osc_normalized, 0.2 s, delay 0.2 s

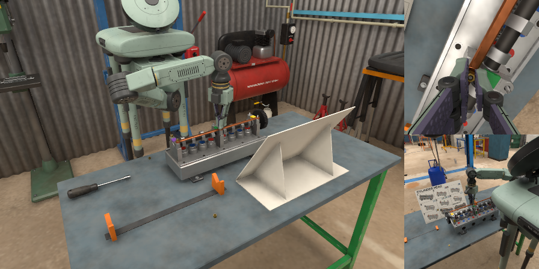R 562 84 184, 0 0 -100, -90 -44 0, 6. Base. Camera 1372 -467 652, -77 44 -47, 51 86 -3

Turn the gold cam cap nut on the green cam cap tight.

[-0.001, 0.003, 0.000, -0.001, -0.001, -0.681, 0.93, 0.000, 0.000, 0.000]
